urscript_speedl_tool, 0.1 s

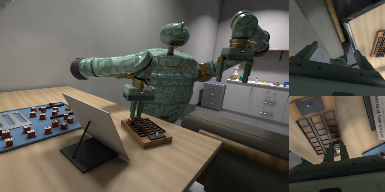R -20 230 587, -11 99 7, -88 -7 -48, 17. L 359 69 645, 0 100 0, -98 0 -19, 110. Base. Camera 301, 2 24 97, 100 -6 0

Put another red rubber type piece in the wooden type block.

speedl(in_tool([0.006, 0.003, 0.029, 0.00, 0.00, 0.00]), a=5) # right
rq_move(226) # right
speedl(in_tool([0.000, 0.000, 0.000, 0.00, 0.00, 0.00]), a=5) # left
rq_move(0) # left
set_base([0.000, 0.000, 0.00])
